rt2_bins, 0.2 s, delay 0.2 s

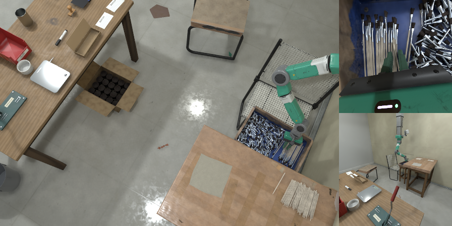R 320 25 25, 42 6 -91, 15 -99 0, 16. Base. Camera 1063 -443 1867, -29 -17 -94, -50 87 0

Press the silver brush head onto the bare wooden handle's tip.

0 128 128 128 128 128 128 219 128 128 128
